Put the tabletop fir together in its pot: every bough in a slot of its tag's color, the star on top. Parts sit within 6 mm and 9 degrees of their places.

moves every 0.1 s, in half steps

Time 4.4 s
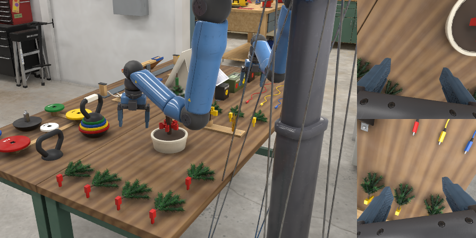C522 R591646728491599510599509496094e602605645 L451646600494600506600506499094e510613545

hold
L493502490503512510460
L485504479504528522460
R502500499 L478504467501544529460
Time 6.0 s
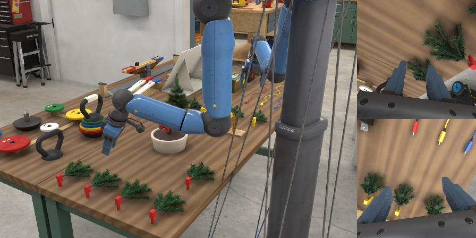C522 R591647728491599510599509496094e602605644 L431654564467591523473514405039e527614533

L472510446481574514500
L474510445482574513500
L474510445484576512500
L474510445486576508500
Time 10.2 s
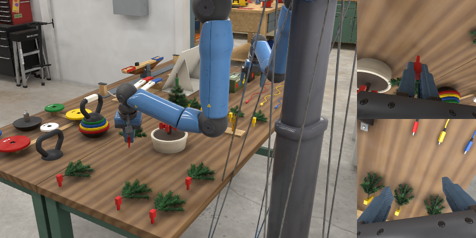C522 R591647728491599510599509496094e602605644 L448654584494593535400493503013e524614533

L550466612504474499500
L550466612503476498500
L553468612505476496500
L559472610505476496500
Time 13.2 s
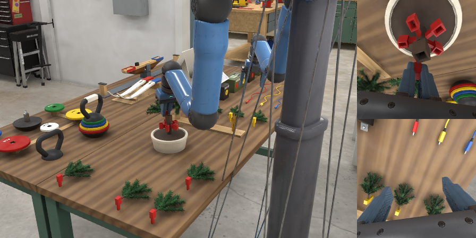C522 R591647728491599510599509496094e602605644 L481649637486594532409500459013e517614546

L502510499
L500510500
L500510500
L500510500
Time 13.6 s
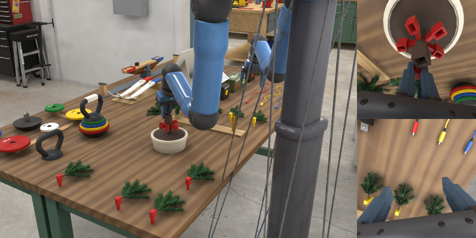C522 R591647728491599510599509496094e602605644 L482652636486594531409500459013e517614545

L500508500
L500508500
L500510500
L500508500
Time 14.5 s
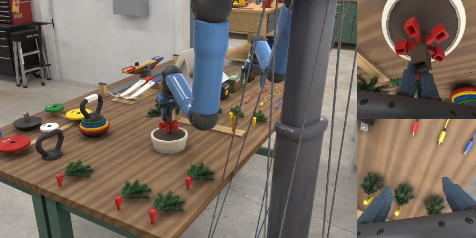C522 R591647728491599510599509496094e602605644 L482654637486594531409500459013e518614545

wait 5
L500500500500500500512
hold
hold
hold
hold
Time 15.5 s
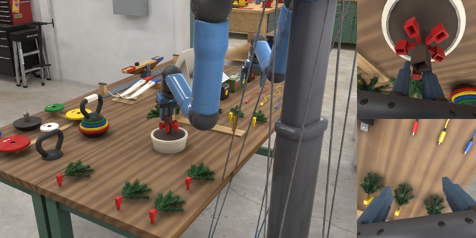C522 R591647728491599510599509496094e602605644 L482654637486594531409500459025e518614545

hold
L500494500
L502474499
L498452497498502501515
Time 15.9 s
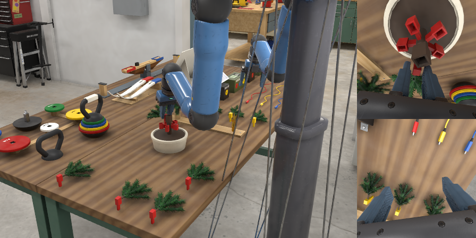C522 R591647728491599510599509496094e602605644 L482650636486594531409500459032e517614545

L473440480497510510500
L443440460499518518500
L420462439494522522500
L407488425487524522500
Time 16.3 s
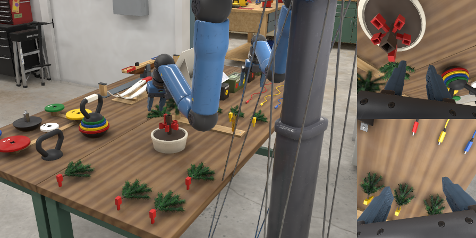C522 R591647728491599510599509496094e602605644 L468639626478593530405486473040e517614543

L403504420483522520500
L404514417481520519500
L407520415480520517500
L410522415479520515500
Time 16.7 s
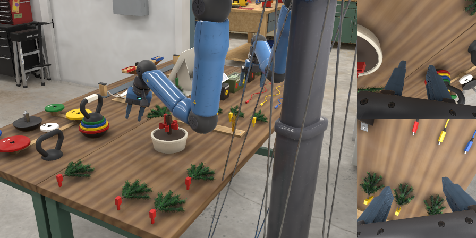C522 R591647728491599510599509496094e602605644 L447643608470593522405471492040e517614540

L411522414478520514500
L412524411477518512500
L411524409474518512500
L411524409472518509500
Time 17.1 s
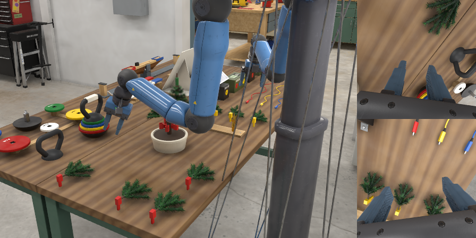C522 R591647728491599510599509496094e602605644 L427648588464593510408463512040e514614540

L411522409471518504500
L412522411470516503500
L412522411467516499500
L411524414465518496500
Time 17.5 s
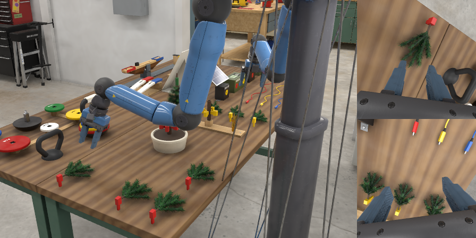C522 R591647728491599510599509496094e602605644 L408653568465593493411469533040e503612542

L411530417463518490500
L413534420465516486500
L423542433468514484500
L440548450470512483500
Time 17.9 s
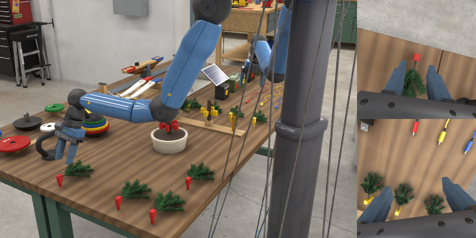C522 R591647728491599510599509496094e602605644 L392660553472593475413487548040e485606545

L463540470479508485500
L482530486487504490500
L495516496
hold
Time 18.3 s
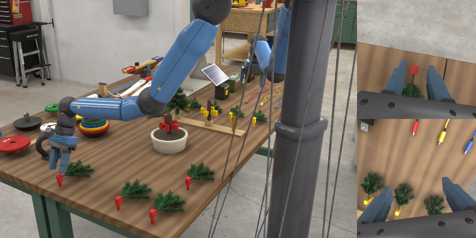C522 R591647728491599510599509496094e602605644 L386667549479591466415500552040e475601547

hold
L500500500
hold
hold
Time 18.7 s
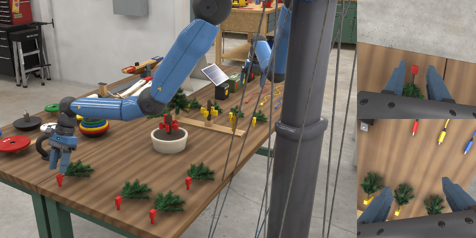C522 R591647728491599510599509496094e602605644 L386667549479591466415499552040e475601547

hold
hold
hold
L499500498
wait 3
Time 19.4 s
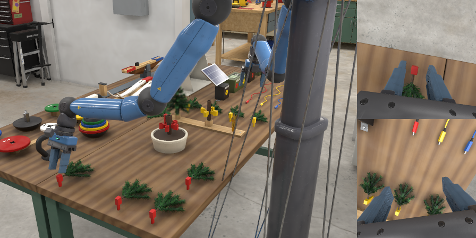C522 R591647728491599510599509496094e602605644 L386667548479591466415499552040e475601547

L501518502
L503540500497502500485
L503544500
L503536500500500500460
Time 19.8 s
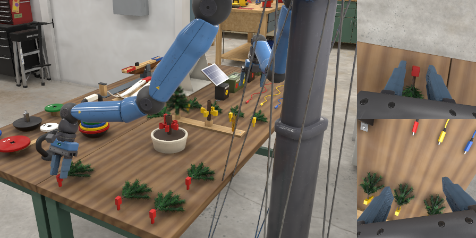C522 R591647728491599510599509496094e602605644 L387674549478591465415500553037e473600548

L502522499
hold
hold
hold
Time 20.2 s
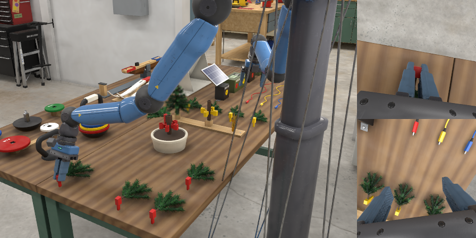C522 R591647728491599510599509496094e602605644 L387677549479591465415500552013e473599548

L500498500
L500492500
L501478502501494502500
L507466502505482504500
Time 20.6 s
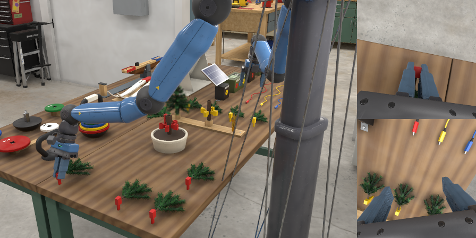C522 R591647728491599510599509496094e602605644 L387673549479591465413499549013e474600548

L527472510506460505500
L551486519506440505500
L574494530504428505500
L589496539504424502500
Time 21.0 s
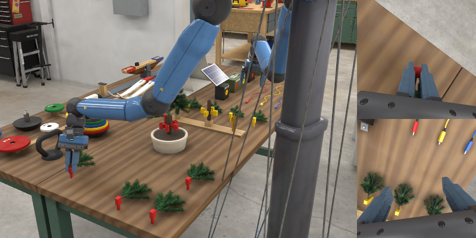C522 R591647728491599510599509496094e602605644 L400670554492592462400493504013e478602549

L598496545504424502500
L600496548507426502500
L597496550511426504500
L592494554512426503500
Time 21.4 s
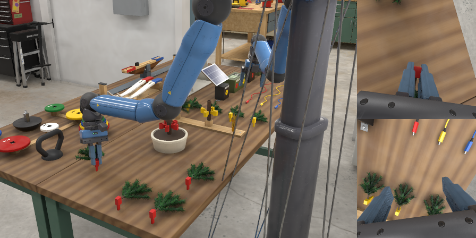C522 R591647728491599510599509496094e602605644 L421669565509594469415491449013e487606550

L588492555514426502500
L580490555517426503500
L576488556517426500500
L573484555518426497500
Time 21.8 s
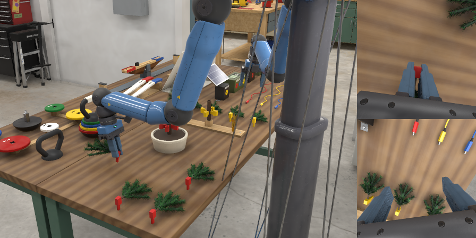C522 R591647728491599510599509496094e602605644 L439667577521597489456499410013e497610547

L569478556518426494500
L567474557516426491500
L566470558514426489500
L565464561513424488500
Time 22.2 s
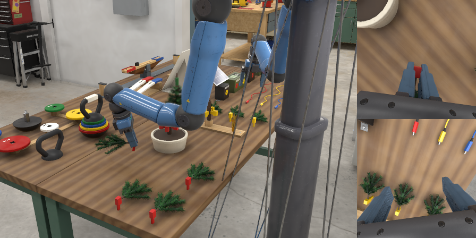C522 R591647728491599510599509496094e602605644 L454661590526596513512510401013e506613543

L566458563510424487500
L566456563506426488500
L566452563503426488500
L566450566502424489500
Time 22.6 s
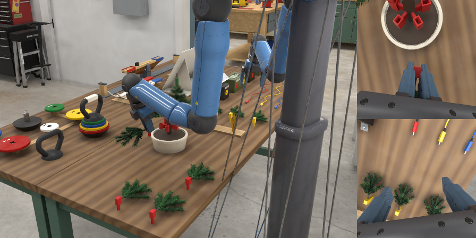C522 R591647728491599510599509496094e602605644 L469650604522593530564510424013e516614538

L566452566501424492500
L564456562500426493500
L552466554502434489500
L541482542503446488500
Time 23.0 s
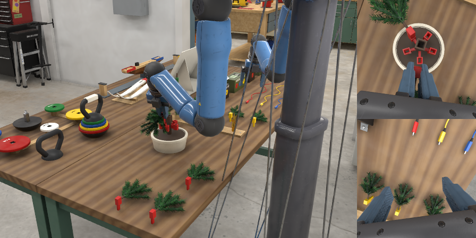C522 R591647728491599510599509496094e602605644 L482642617510592538594504467013e521614534

L523500525503466490500
L508512511502484493500
L501510502500494497500
L500504500
